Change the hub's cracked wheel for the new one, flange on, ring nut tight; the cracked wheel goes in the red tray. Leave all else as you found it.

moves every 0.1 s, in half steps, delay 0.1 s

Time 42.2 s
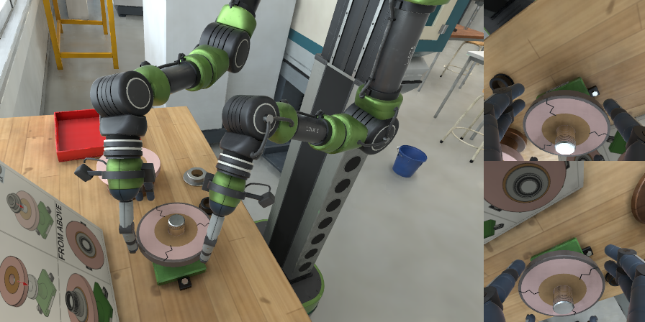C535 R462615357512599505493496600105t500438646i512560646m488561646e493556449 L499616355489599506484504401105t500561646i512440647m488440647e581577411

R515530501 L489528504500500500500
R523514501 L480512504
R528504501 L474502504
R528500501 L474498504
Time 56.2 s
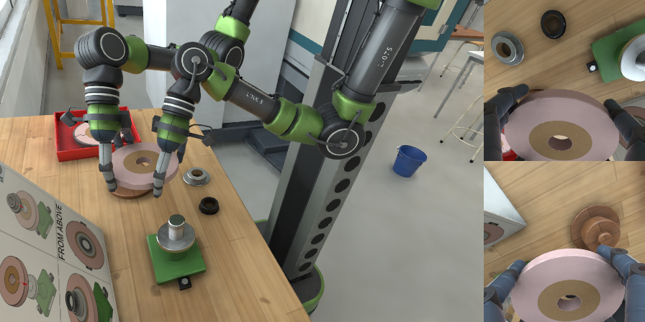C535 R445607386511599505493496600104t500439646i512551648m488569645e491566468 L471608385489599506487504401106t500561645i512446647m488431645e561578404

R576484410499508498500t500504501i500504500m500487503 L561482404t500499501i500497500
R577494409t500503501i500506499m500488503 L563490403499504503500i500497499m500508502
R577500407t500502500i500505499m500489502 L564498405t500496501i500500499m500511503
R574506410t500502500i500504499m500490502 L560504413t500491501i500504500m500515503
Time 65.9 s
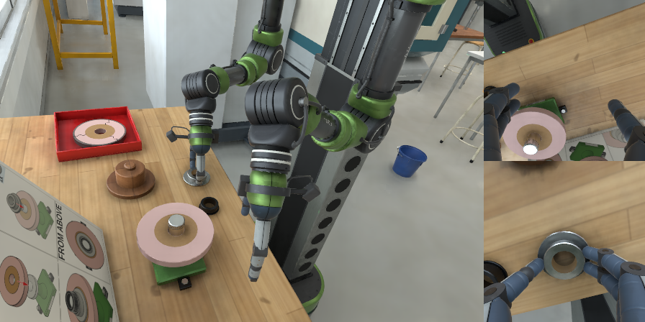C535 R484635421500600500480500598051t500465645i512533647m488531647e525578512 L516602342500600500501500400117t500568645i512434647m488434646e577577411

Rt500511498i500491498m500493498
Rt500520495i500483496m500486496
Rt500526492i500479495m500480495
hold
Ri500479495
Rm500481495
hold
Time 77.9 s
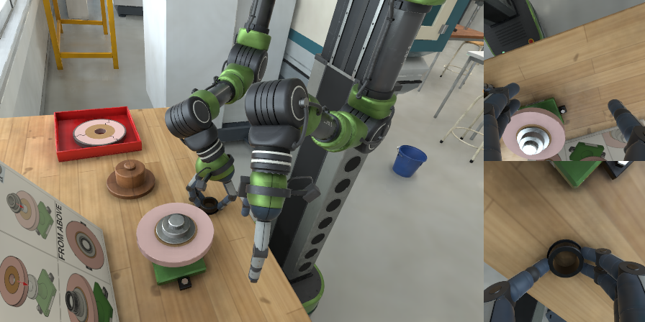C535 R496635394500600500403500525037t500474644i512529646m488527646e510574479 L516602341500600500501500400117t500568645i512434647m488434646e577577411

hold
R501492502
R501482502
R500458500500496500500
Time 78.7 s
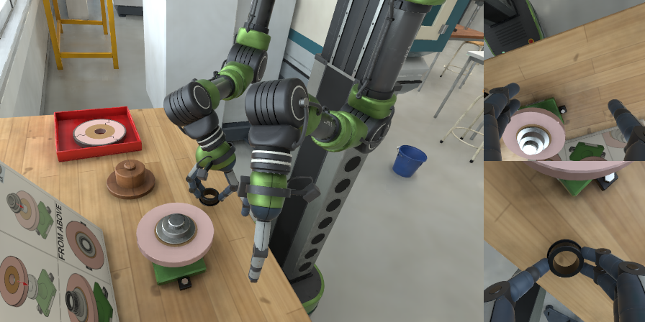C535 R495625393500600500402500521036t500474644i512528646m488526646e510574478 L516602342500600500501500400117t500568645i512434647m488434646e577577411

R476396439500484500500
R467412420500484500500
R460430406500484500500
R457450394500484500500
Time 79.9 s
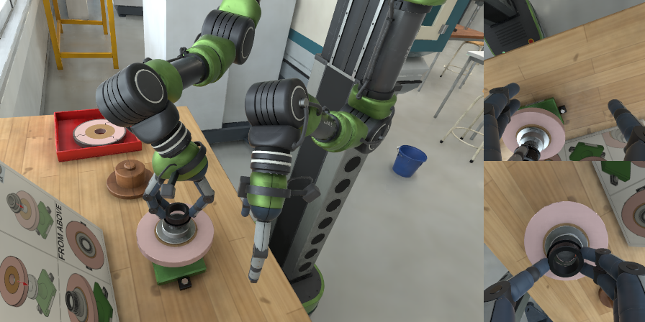C535 R481605356500600501400500499036t500474644i512528646m488526646e495546437 L516602341500600500501500400117t500568645i512434647m488434646e577577412

hold
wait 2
R501500502
R499502503
R499506504
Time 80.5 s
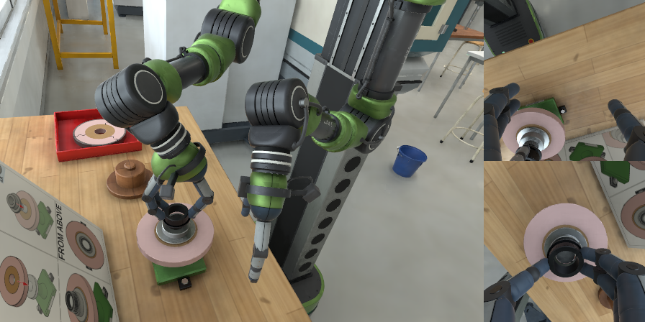C535 R481605356500600500400500499036t500474644i512528646m488526646e494546437 L516602341500600500501500400117t500568645i512434647m488434646e577577412

R501510504
R501512504
R501514504
R501510504
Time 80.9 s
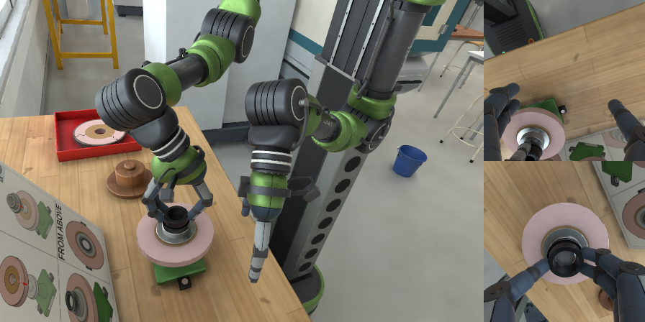C535 R481607356500600500400500499036t500474644i512528646m488526646e494545437 L516602341500600500501500400117t500568645i512434647m488434646e577577412

R501506502
hold
hold
R501498502500500500500
hold
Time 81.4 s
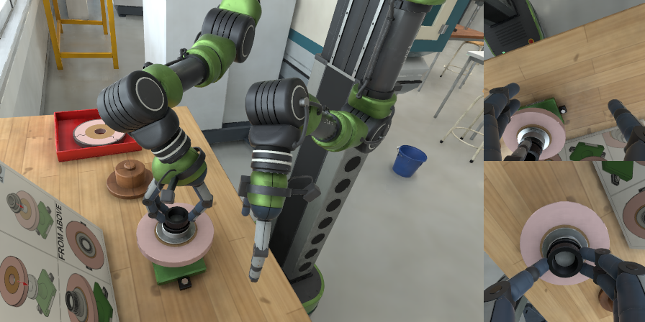C535 R481608356499600500400499499036t500473645i512527646m488525646e494545437 L516602342500600500501500400117t500568645i512434647m488434646e577577411

hold
hold
hold
hold
R500500500499534496500
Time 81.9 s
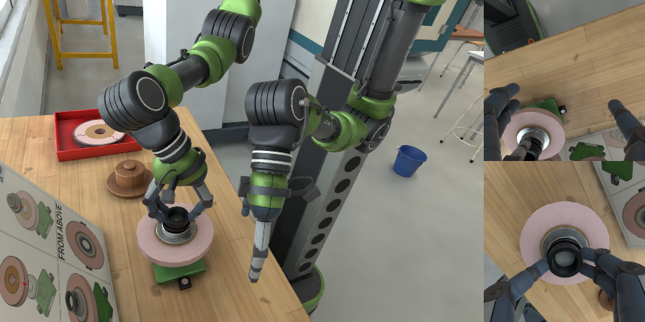C535 R481608357499600500400499499036t500473645i512527646m488525646e495546437 L516602341500600500501500400117t500568645i512434647m488434646e577577411

R500500500499568496500
R500500500499596496500
R500500500499608496500
R499500498499612496500
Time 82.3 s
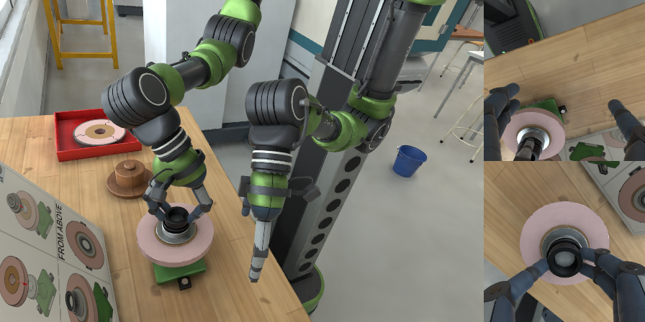C535 R481608356500600501403499526036t500473645i512527646m488525646e496550441 L516602342500600500501500400117t500568645i512434647m488434646e577577411

R500502500497614499500
R498502501497614499500
R498502501497608499500
R498502501497578499500
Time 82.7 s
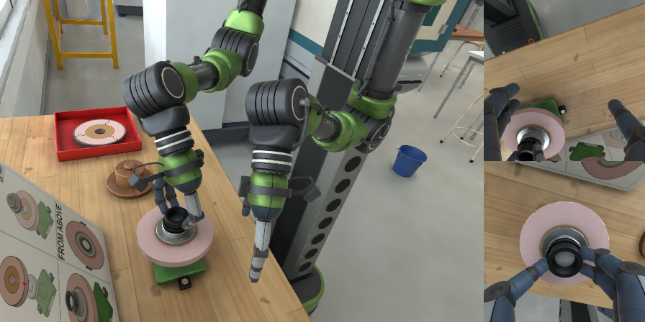C535 R481608356500600501435499576036t500473645i512527646m488525646e500559450 L516602341500600500502500400117t500568645i512434647m488434646e577577411

R498502501497546499500
hold
hold
hold
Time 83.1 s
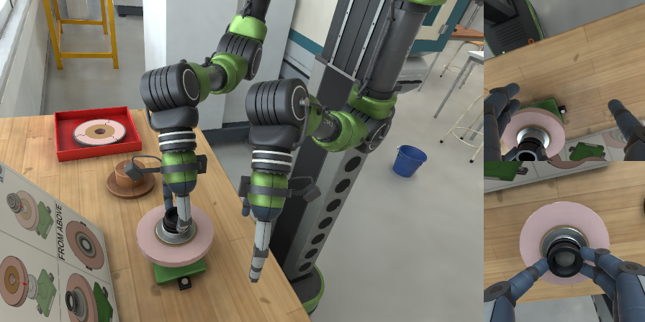C535 R481608356501600501464500593036t500473645i512527646m488525646e502562453 L516602341500600500501500400117t500568645i512434647m488434646e577577411

hold
R501498502500500500500
hold
hold
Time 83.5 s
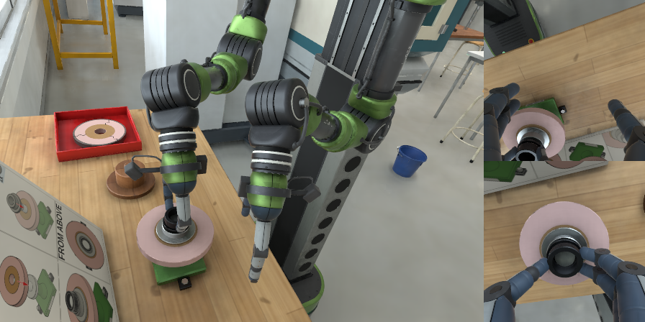C535 R481608356501600501465499594036t500473645i512527646m488525646e503562453 L516602341500600500501500400117t500568645i512434647m488434646e577577411

hold
R501498502500500500500
hold
hold
hold
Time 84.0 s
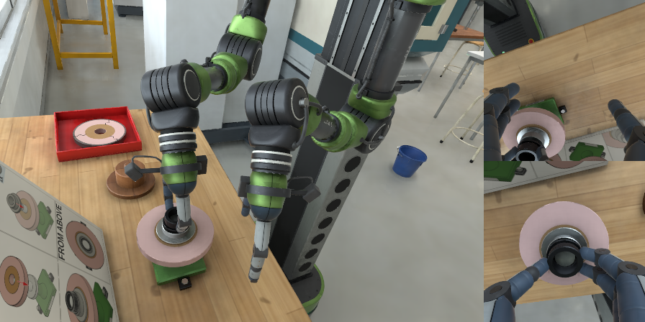C535 R481608356501600502465499594036t500473645i512527646m488525646e503562453 L516602341500600500501500400117t500568645i512434647m488434646e577577411

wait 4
Rt500519494i500484496m500487497
Rt500507498i500494499m500495499
Rt500499500i500501500m500501500
Rt500498500i500502500m500502500
Rt500497500i500503500m500503500
Rt500496500i500503500m500504500
Rt500494500i500505500m500507500
Ri500503500
Rm500504500
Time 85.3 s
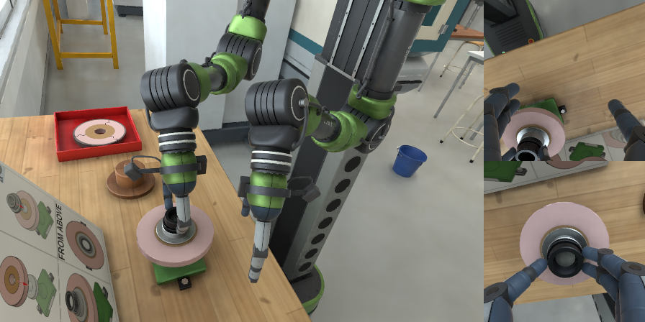C535 R481608356501600501465499594047t500468645i512532646m488531647e503562453 L516602341500600500501500400117t500568645i512434647m488434646e577577411

Ri500501500
R499498504
R480498517496496499500
R459498528496492499500
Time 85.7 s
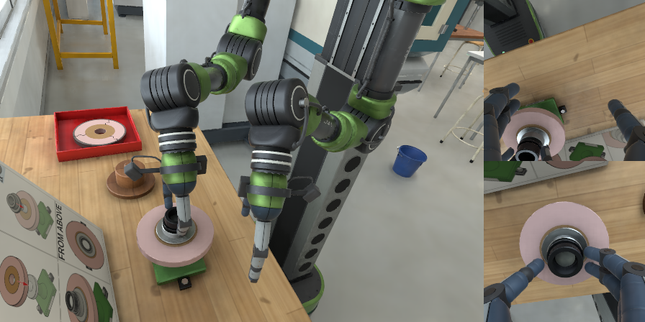C535 R481608356501600501465499594052t500465645i512534646m488534646e503562453 L516602341500600500501500400117t500568645i512434647m488434646e577577411

R447498537496488499500
R445498539498486501500
R454500547500484500500t500506500
R464500558502484499500t500510500
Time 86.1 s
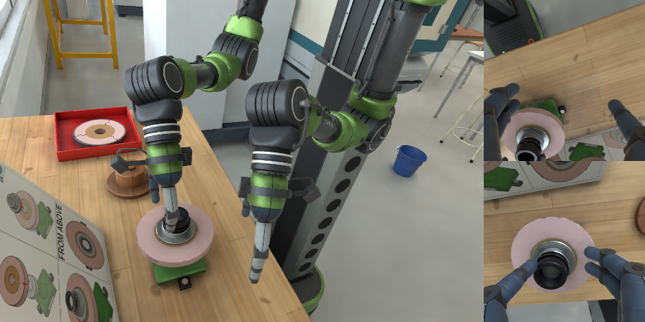C535 R473608359501600499459501591062t500455645i512534646m488534646e500563455 L516602341500600500502500400117t500568645i512434647m488434646e577577411

R490502566502482499500t500514500
R519502570502482499500t500515499
R547500552502480499500t500511499
R559498527500480500500
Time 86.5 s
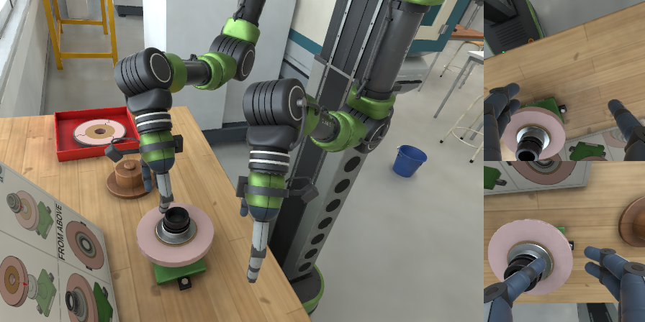C535 R470608369501600499452501588049t500468645i512534646m488534646e499565461 L515602342500600500501500400117t500568645i512434647m488434646e577577412

R555498494500482500500t500498500
R543502471500484500500t500495500
R530500456500484500500t500494500
R517500448500484500500t500492501
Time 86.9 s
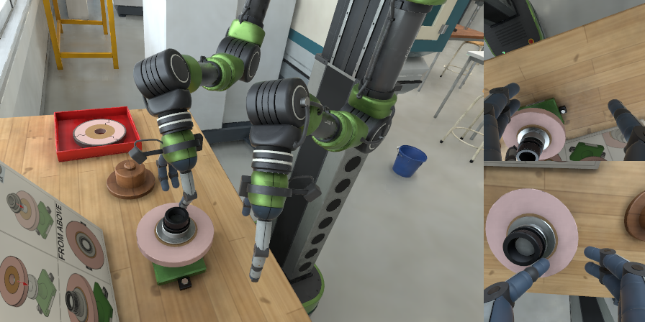C535 R479608369501600500444501583043t500474644i512534646m488534646e502567462 L516602342500600500501500400117t500568645i512434647m488434646e577577411

R498498444500486500500t500487502
R480498439499486503500t500484503
R460500448499488503500t500487502
R450500462498488501500
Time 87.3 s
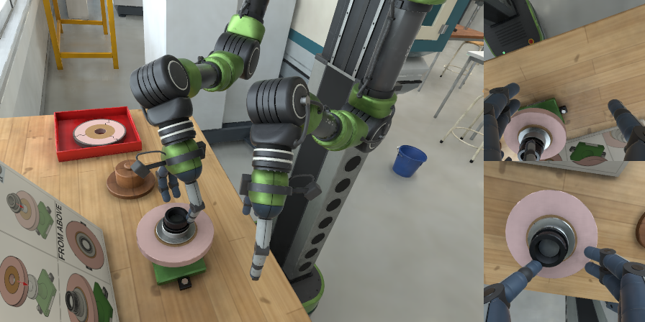C535 R480608361501600500436501577057t500460646i512534646m488534646e501563455 L516602342500600500502500400117t500568645i512434647m488434646e577577411

R445500487500486500500
R446496507498486501500t500503500
R449496525498486501500t500505500
R456498540500484500500t500509500
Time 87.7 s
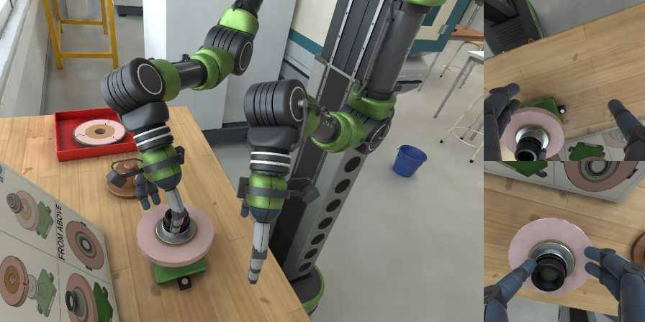C535 R472608357501600499430501572065t500452646i512534646m488534646e496557449 L516602341500600500502500400117t500568645i512434647m488434646e577577411

R471500554500484500500t500514499
R491500568502482499500t500518499
R525500570502480499500t500518498
R552500556502478499500t500510499
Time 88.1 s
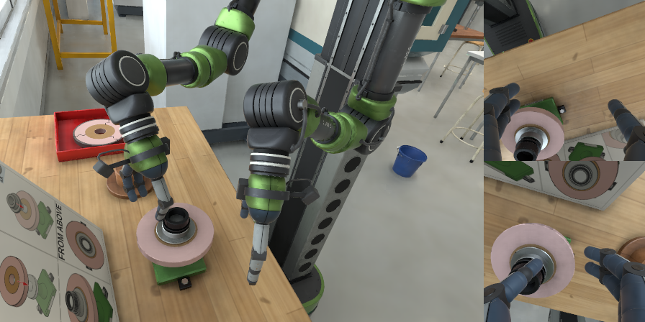C535 R466608363501600499426501567051t500466645i512534646m488534646e493558452 L515602341500600500501500400117t500568645i512434647m488434646e577577412

R559498520500480500500t500504499
R555500488500482500500t500496500
R544502467502484499500t500494501
R532500456502484499500t500494501
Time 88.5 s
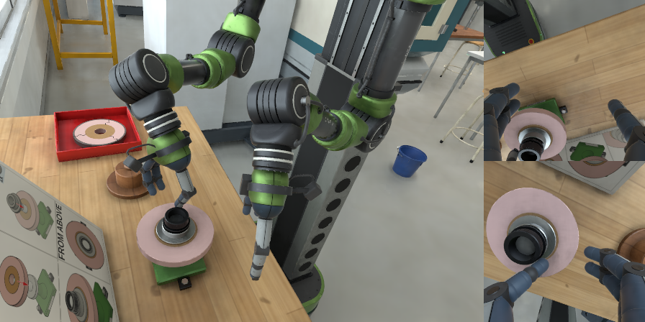C535 R475608368501600500419501558044t500473644i512534646m488534646e497562456 L516602342499600500501500400117t500568645i512434647m488434646e577577412

R516500446500484500500t500488502
R499500439498486501500t500486502
R479498437497488503500t500488502
R463500447499488503500
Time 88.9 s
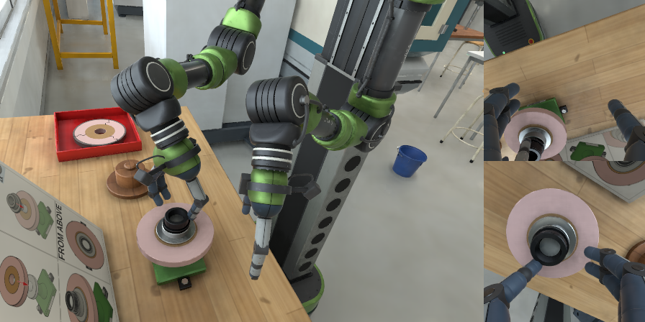C535 R478608359501600500413501549059t500458646i512534646m488534646e496556447 L516602342500600500502500400117t500568645i512434647m488434646e577577411

R453500467500488500500
R448498488498486501500t500504500
R446496507498486501500t500506500
R447498524498486501500t500509499
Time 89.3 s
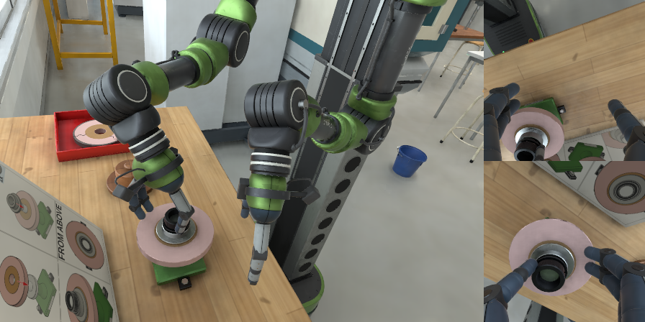C535 R472608354501600500410501543063t500454646i512534646m488534646e492549441 L516602341500600500502500400117t500568645i512434647m488434646e577577411

R455498542500484500500t500513499
R470500563502484499500t500516499
R501500573502480499500t500515499
R531500568502480499500t500507499
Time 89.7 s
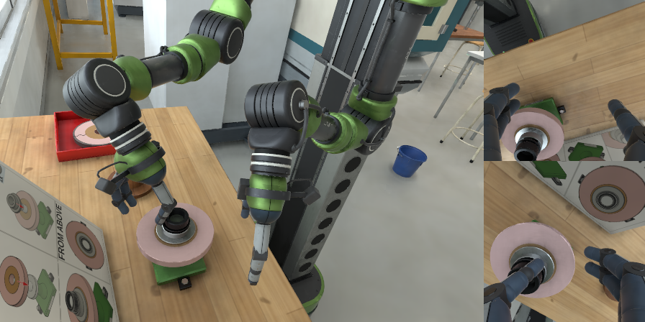C535 R465608358501600499407501537050t500467645i512534646m488534646e488548442 L515602341500600500501500400117t500568645i512434647m488434646e577577411

R549498539500480500500
R556498509500482500500t500497500
R552500485500484500500t500495501
R547500470500484500500t500492501
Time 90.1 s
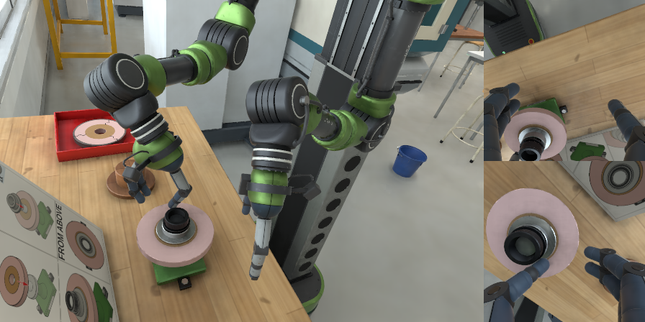C535 R471608365501600499404501527044t500473644i512534646m488534646e492554447 L516602342500600500501500400117t500568645i512434647m488434646e577577412

R550500454500484500500t500488502
R553500438498486501500t500484502
R542500442t500486502
R524500465501496502500t500492500
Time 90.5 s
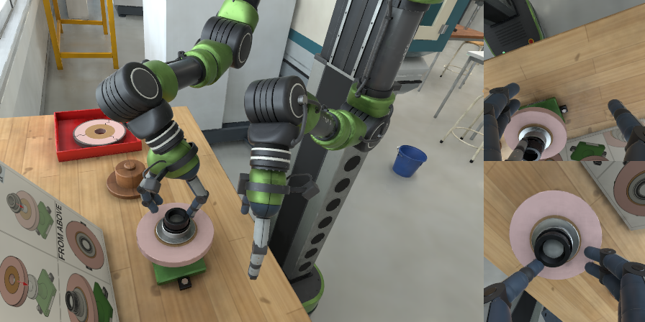C535 R479608359501600499402501518054t500463645i512534646m488534646e494551443 L516602342500600499502499400117t500568645i512434647m488434646e577577412

Rt500500501
Rt500504500
Rt500506500
hold
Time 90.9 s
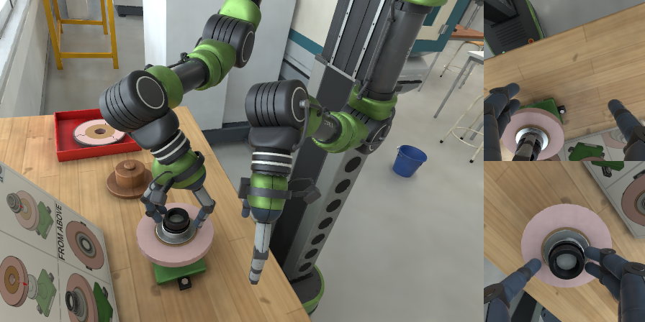C535 R481608356501600500401501517056t500461646i512534646m488534646e495549440 L516602341500600500502500400117t500568645i512434647m488434646e577577411

hold
hold
R501500497
hold
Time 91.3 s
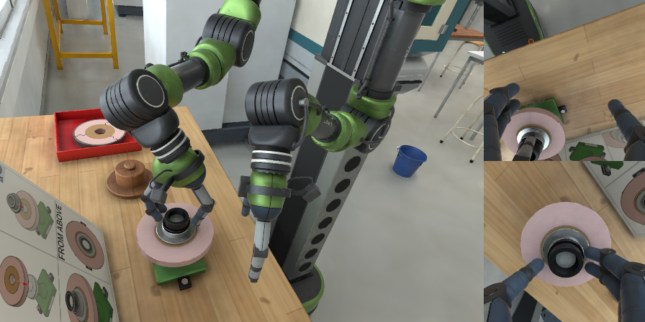C535 R481608356501600500401501517053t500464646i512534646m488534646e495549440 L516602341500600500501500400117t500568645i512434647m488434646e577577412

hold
hold
hold
hold
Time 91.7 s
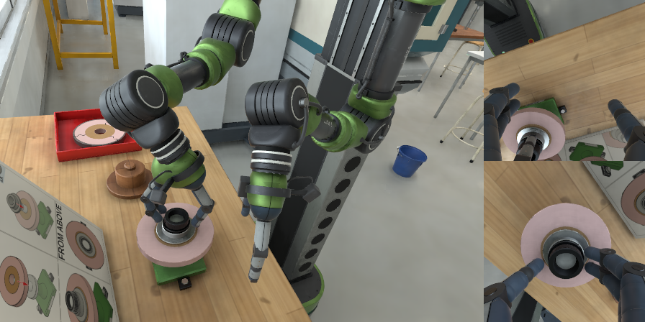C535 R481608356501600500401501517053t500464646i512534646m488534646e495549439 L516602342500600500501500400117t500568645i512434647m488434646e577577412

hold
R479498492
R456498483
R441498480
R440498484
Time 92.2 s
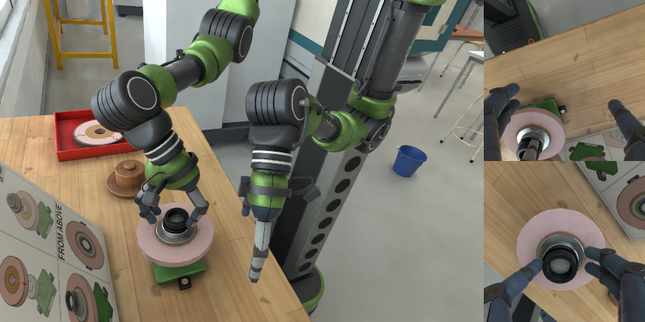C535 R478609354501600500401501517055t500462646i512534646m488534646e493546438 L516602341500600500502500400117t500568645i512434647m488434646e577577412

R438498497t500505499
R437500512t500509499
R443500538t500512499
R459500560t500514499
